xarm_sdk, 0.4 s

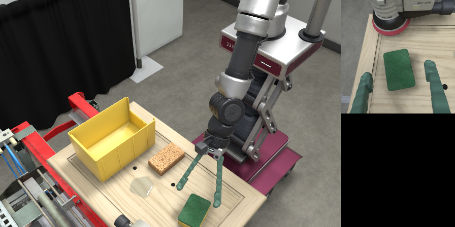R 687 267 99, 50 16 -85, 30 -95 0, 96. Camera 1069 549 921, -48 -49 -73, -72 70 0
arm.set_servo_cartesian([686.9, 266.8, 99.0, -179.9, -31.8, 17.2])
arm.set_gripper_position(850)

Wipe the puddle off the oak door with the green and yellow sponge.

arm.set_servo_cartesian([698.6, 275.5, 55.9, -179.9, -31.8, 17.3])
